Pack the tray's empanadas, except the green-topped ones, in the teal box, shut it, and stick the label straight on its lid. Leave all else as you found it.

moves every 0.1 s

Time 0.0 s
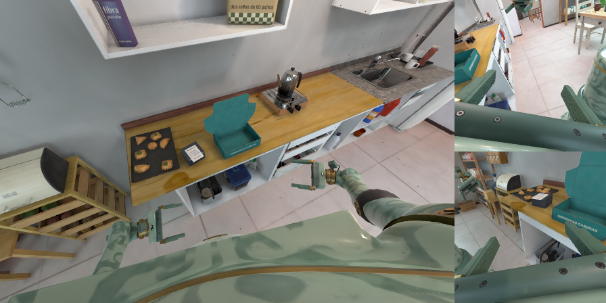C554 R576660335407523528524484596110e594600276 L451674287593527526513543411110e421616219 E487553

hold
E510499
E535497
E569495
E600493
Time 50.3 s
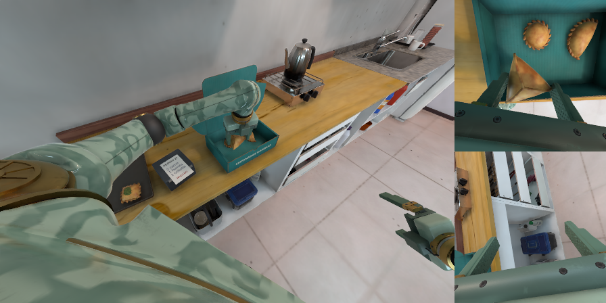C551 R617615283517567572542561433110e619565173 L509615356496599513595500530070e443575329 E528550

L498524500
L498534500
L499539500
L500539500
L500535500
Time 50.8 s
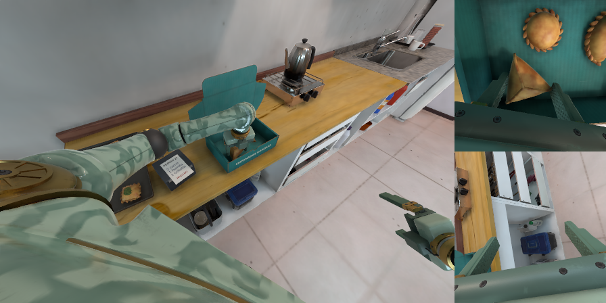C551 R617615283517567572542561433110e619565173 L508632356496599513595500530070e443584324 E528550

L500525500
L500516499
L499507500
L499502500500500499512
hold
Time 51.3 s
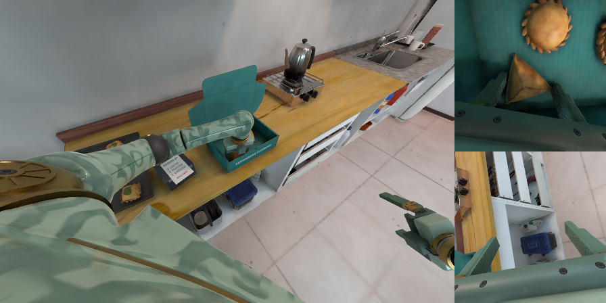C551 R617615283517567572542561433110e619565173 L508640356496599513595499530082e443587322 E528550

hold
hold
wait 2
L499485500
L499470500
L500459499
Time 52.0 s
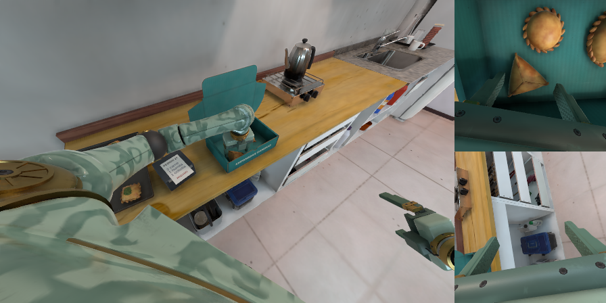C551 R617615283517567572542561433110e620565173 L508632356497599513595499530082e442585323 E528550

L499457498500499500500
L493457497500495500500
L485459493499491500500
L470466488499487501500
L458475484499483501500
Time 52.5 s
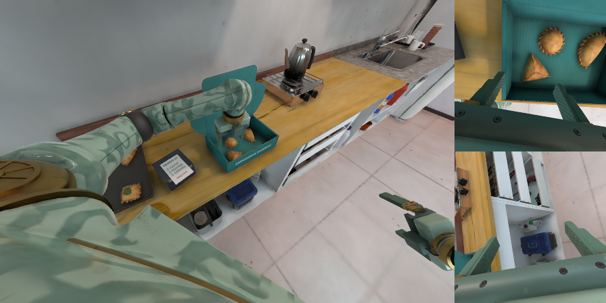C551 R617615283517567572542561433110e619565173 L499611352494599513590499545082e435572330 E528550

L452483482499481500500
L451488482499481501500
L452491484499481501500
L454493485498481501500e460485487
L457495487498481501500
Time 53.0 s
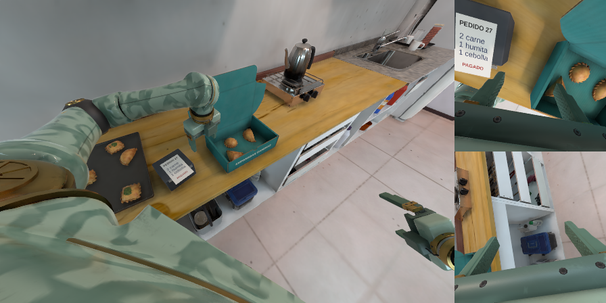C551 R617615283517567572542561433110e619565173 L476606345490599510571500570082e412562327 E528550

L460498490498481501500
L463500492498480501500
L465500494498481501500
L468501496498481501500
L470503498497481501500
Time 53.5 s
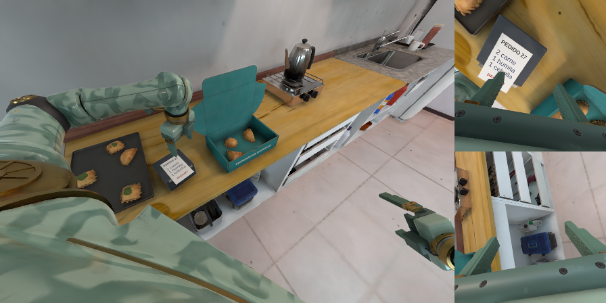C551 R617615283517567572542561433110e620565173 L456606341486599502539503592082e396555319 E528550

L472504499497482502500
L474504500498482502500
L475504501498481502500
L475505502497481502500
L476506504497482502500
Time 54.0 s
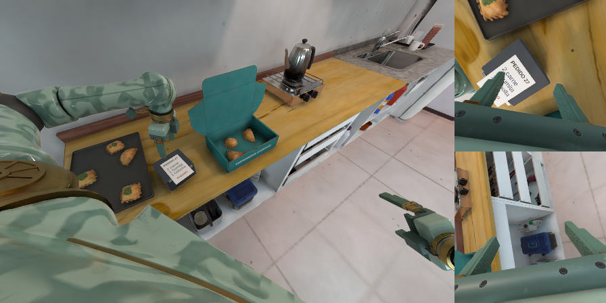C551 R617615283517567572542561433110e620565173 L442608342483598492505509599082e388550313 E528550

L476506504498482502500
L477506505498482502500
L477506506498482503500
L477506507497482503500
L476506507497482503500
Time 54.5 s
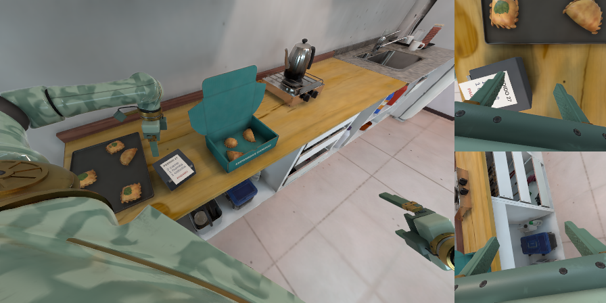C551 R617615283517567572542561433110e620565173 L429611345483597482471513595082e385548309 E528550

L476507508498482503500
L476507509498482504500
L475506509498482504500
L474506510498482504500
L472506511499482505500
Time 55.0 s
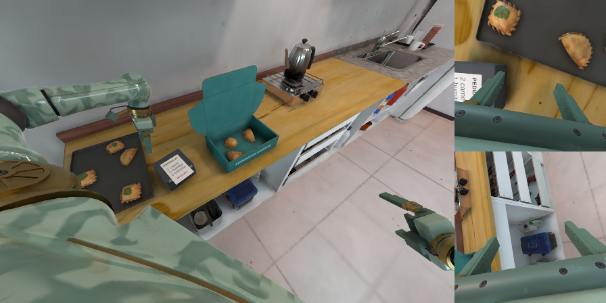C551 R617615283517567572542561433110e620565173 L416615351484595472440513579082e384548308 E528550

L472507511499482505500
L471507512499482505500
L470506513499482505500
L470506514499482506500
L469506514499483506500
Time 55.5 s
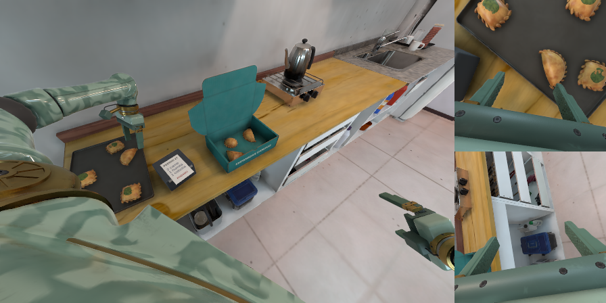C551 R617615283517567572542561433110e620565173 L402618357486593466418508556082e386550310 E528550

L469505515499483506500
L468505515499483506500
L473504513499485506500
L480503510500488505500
L490501505
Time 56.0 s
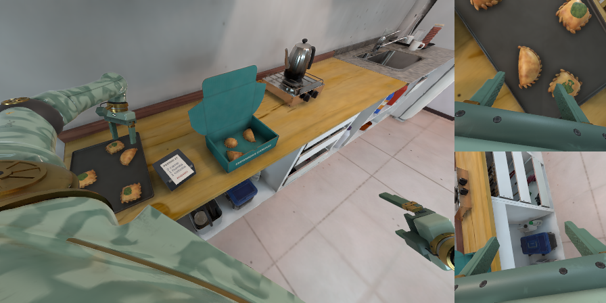C551 R617615283517567572542561433110e620565173 L386621364488591459404500529082e393555316 E528550

hold
hold
hold
L499509493500497500497
L498518485500495500496
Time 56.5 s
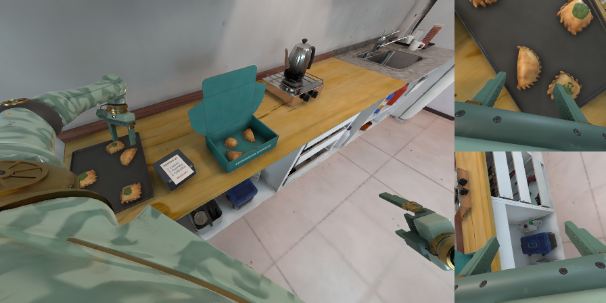C551 R617615283517567572542561433110e619565173 L386624362488591459404500527078e392555315 E528550

L497523482500495500500
L497524483500495500497
L498522487
L499518492500498500497
L500515494
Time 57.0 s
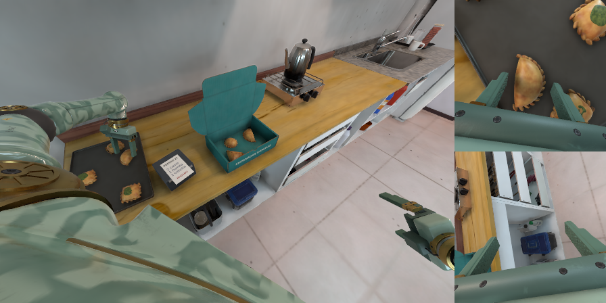C551 R617615283517567572542561433110e620565173 L385635356491591459402499520072e389557312 E528550

L500514495
hold
L500502500
hold
L500500500500500500497
L500500499500500500496
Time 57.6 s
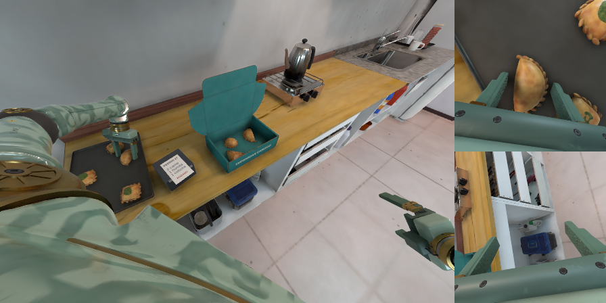C551 R617615283517567572542561433110e620566173 L385638355491591459402499520069e390558312 E528550

hold
L499499500500500500497
hold
L500500500500500500497
hold
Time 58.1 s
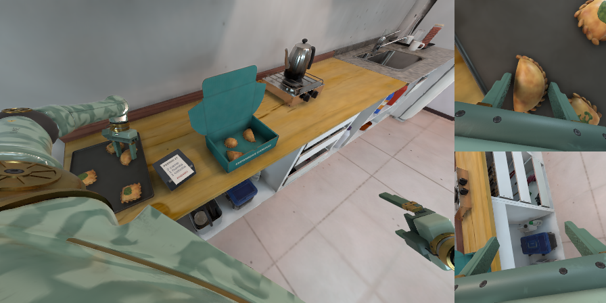C551 R617615283517567572542561433110e620565173 L385638355491591459402499520062e390558312 E528550

L500500499500500500497
hold
L500499500500500500497
hold
L500500500500500500497
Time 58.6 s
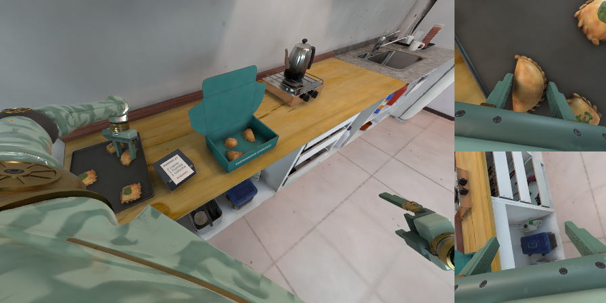C551 R617615283517567572542561433110e620565173 L385638355491591459402499520056e390558312 E528550

hold
hold
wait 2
L500486500500500500497
L500473499501501500496
L504467498502505499508
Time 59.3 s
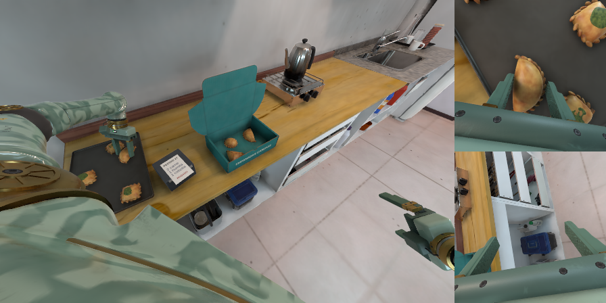C551 R617615283517567572542561433110e620565173 L385632355490591459402499521053e387555310 E528550

L509468496502509497500
L517474493502514497500
L523481490503517498500
L527485489503519498500
L529488489503519498500
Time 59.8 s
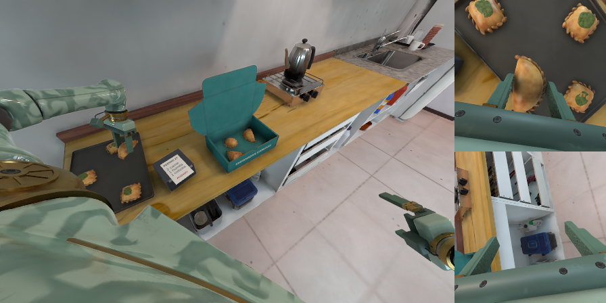C551 R617615283517567572542561433110e620566173 L394620351484593468411501546053e381545304 E528550

L530490489503519498500
L531491489502519498500
L532492490502519499500
L533493490502519499500
L534494491502519499500
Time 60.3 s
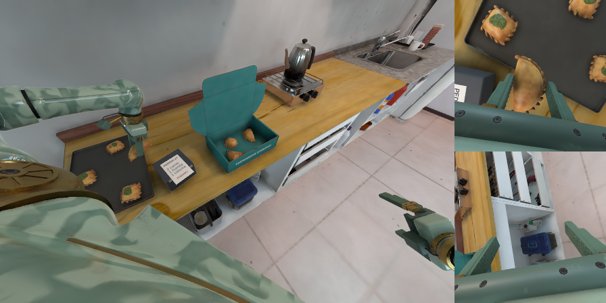C551 R617615283517567572542561433110e620566173 L411616345476595479433500574053e380543303 E528550

L534494492501519499500
L535495493501519499500
L535496493501519499500
L536496494501519498500
L537496496501519498500
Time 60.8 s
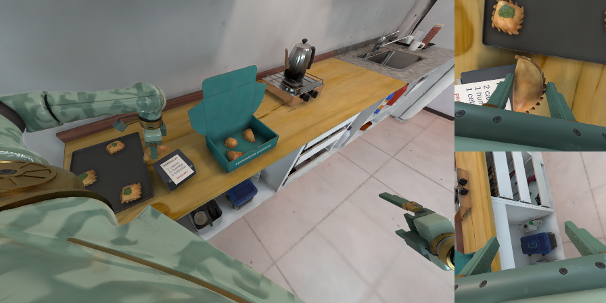C551 R617615283517567572542561433110e620566173 L430613341473596491464499593053e384549308 E528550

L537497497501519498500
L538498498500519499500e520514519
L538498500500519499500
L538498503501519498500
L539499504501519498500
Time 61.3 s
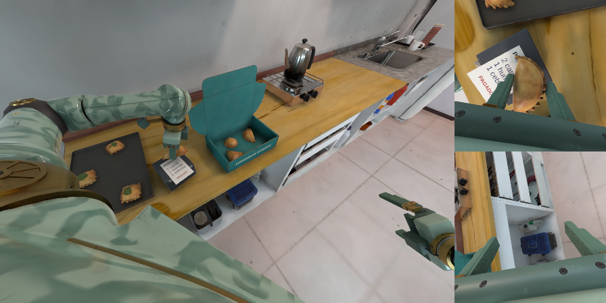C551 R617615283517567572542561433110e619565173 L450612341474597501499499600053e396557318 E528550

L539500505501519499500
L539500507501519499500
L539499509501519499500
L538499511501519499500
L538500512502519499500
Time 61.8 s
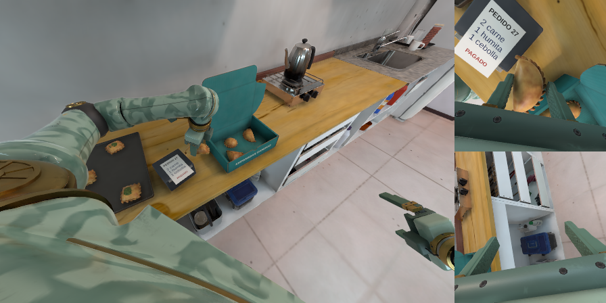C551 R617615283518567572542561433110e619565173 L471612345478597510534498594053e412564326 E528550

L538500514502519500500
L538500515502519500500
L538500516502519500500e535516504
L537499518502519501500e535517502
L537499519502519502500
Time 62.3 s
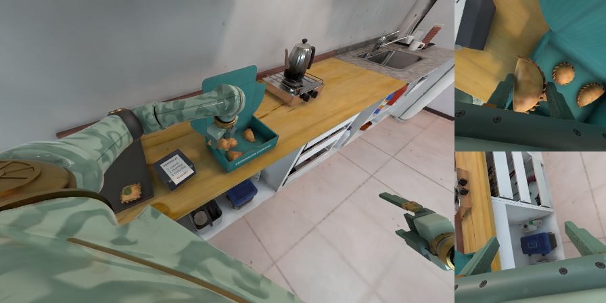C551 R617615283518567572542561433110e619566173 L491613353483596520565496576053e431571330 E528550

L536500519502519502500
L536500520502519502500
L536500520503519502500
L535499521503519502500
L533499521503519502500e534507493
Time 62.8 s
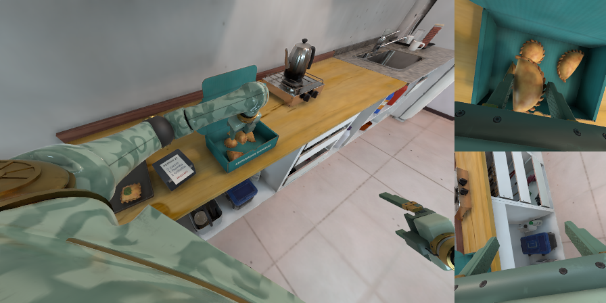C551 R617615283518567572542561433110e619565173 L511613364487595528587498548053e451576328 E528550

L528499519503517502500
L521500514502513502500
L511499508502507501500
hold
hold
